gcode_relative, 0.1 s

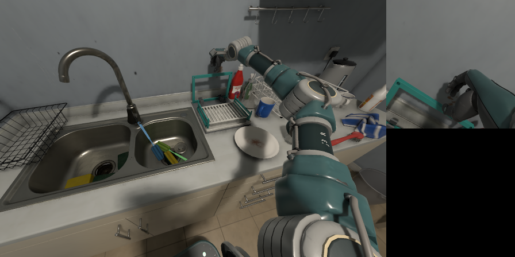R 766 -467 1092, 45 -7 -89, 88 -15 45, 22, tips 15 28 125, 24 65 126, 7 65 125, -10 41 66, -21 39 60. Base. Head -25 44. Camera 130 -39 1348, 65 -30 -70, -42 -91 0

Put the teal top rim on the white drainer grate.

G91 G1 X-0.7 Y-0.7 Z0.2 A0.0 B0.0 C0.0 S22.2
M100 (base) -0.1 0.1 -0.1
